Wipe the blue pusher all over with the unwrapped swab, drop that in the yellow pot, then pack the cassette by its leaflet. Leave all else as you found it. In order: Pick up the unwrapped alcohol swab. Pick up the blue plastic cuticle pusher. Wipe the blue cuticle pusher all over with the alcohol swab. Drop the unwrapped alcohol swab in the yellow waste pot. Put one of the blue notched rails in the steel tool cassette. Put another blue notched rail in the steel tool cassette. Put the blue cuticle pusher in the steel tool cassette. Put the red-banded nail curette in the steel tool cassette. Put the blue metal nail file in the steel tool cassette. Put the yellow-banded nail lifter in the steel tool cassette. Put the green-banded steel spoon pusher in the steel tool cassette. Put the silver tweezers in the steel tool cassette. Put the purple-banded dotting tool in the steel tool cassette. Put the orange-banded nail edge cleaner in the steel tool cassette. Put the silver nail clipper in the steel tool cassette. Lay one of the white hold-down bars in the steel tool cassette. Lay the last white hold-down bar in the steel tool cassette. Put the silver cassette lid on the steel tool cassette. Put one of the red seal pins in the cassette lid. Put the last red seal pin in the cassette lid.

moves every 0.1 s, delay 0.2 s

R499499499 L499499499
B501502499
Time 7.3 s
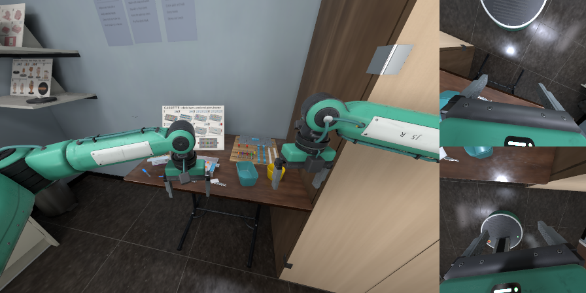C529 R554577328500600499600500504110e639537294 L476597337499600499400499497110e386553316

B505507498
B510514495
B516521493
B520528490
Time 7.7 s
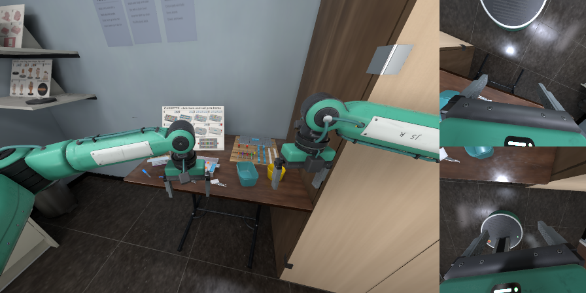C529 R554577329500600499600500504110e639537294 L475596338499600499400499497110e386553316

B525534488
B529539486
B533544484
B536548483
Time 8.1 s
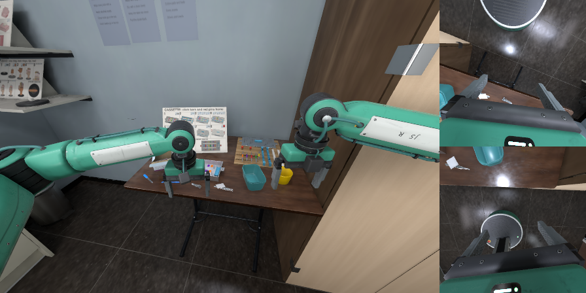C529 R554577329500600499600500504110e641537294 L475597338499600499400499497110e387553314

B539552482
R499499499 B541554481
B542556480
B543557479
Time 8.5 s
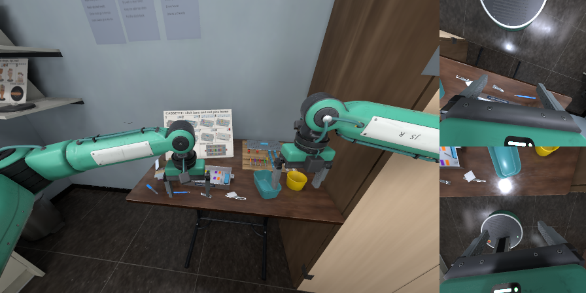C529 R554577329500600499600500504110e642537293 L476597338499600499400499497110e388553314

B543558479
B543557480
B541555481
B539552481
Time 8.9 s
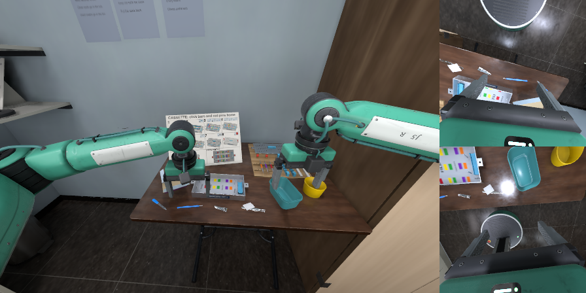C529 R554577328500600499600500504110e642537293 L476597337499600499400499497110e388553313

B536549482
B534545484
B530540486
B526535488
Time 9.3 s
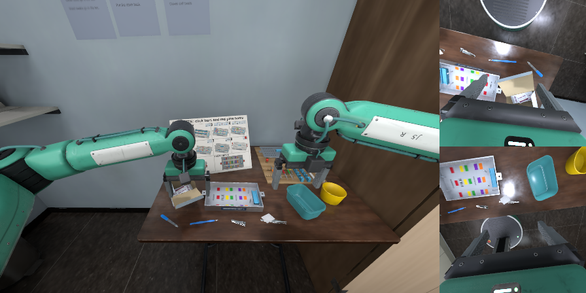C529 R554577328500600499600500504110e642536293 L476597337499600499400499497110e388553314

B521529490
B516522492
B511515495
B506508497
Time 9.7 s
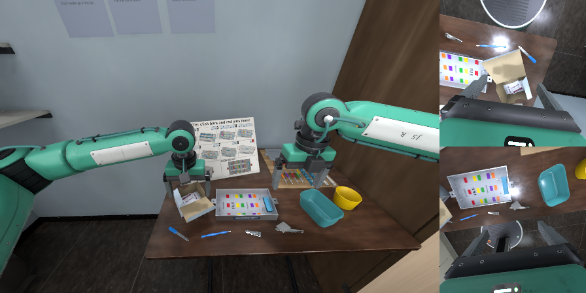C529 R555577328500600499600500504110e641536293 L476597337500600499400500497110e387552315

hold
hold
L501499499
hold
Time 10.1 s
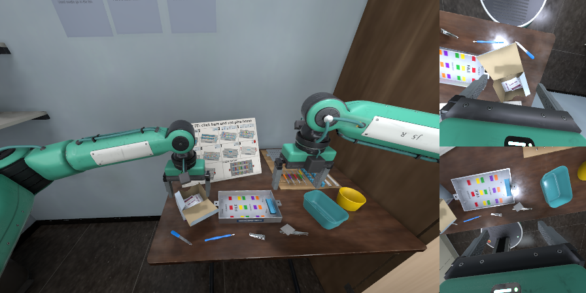C529 R554577328500600499600500504110e640536294 L476597337499600499400499497110e386552316

hold
hold
hold
R501511499500500500460
